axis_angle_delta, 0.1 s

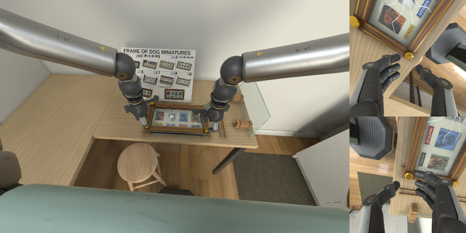R 472 -132 109, 2 2 -100, 96 27 3, 33, tips 0 -26 145, 23 24 146, 0 24 146, -23 24 146. L 475 186 105, 2 1 -100, -88 -48 -2, 33, tips 0 26 145, 23 -24 147, 0 -24 147, -23 -24 147. Base. Head 4 54. Camera 128 6 645, 58 4 -82, 7 -100 0

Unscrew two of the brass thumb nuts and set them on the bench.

right position: 0.1 0.0 -2.1; rotation: 0.05 -0.89 0.46 0.5; thumb: 0.0 0.0 0.0; index: 0.0 0.0 0.0; middle: 0.0 0.0 0.0; ring: 0.0 0.0 0.0
left position: -0.1 0.2 -1.5; rotation: 0.06 -0.06 -1.00 0.4; gripper: 3.3; thumb: 0.0 0.1 0.0; index: 0.0 0.0 0.0; middle: 0.0 0.0 0.0; ring: 0.0 0.0 0.0
base: 0.0 0.0 0.0
head: -0.1 -0.1
